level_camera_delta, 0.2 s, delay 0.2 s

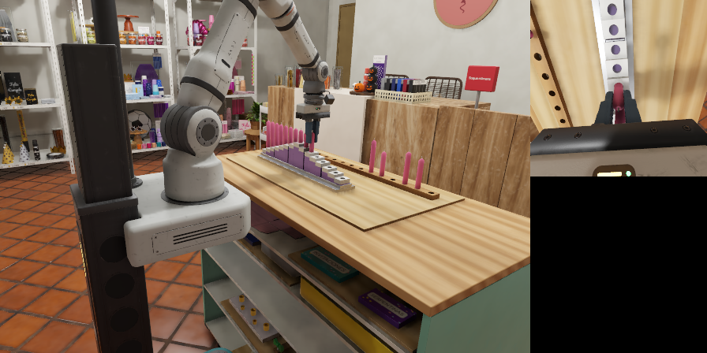R 161 268 1239, 0 100 0, -85 0 -52, 15. Base. Camera 409, 0 31 95, 100 -1 0

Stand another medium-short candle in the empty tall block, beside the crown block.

R500503500500500500519 B500500500
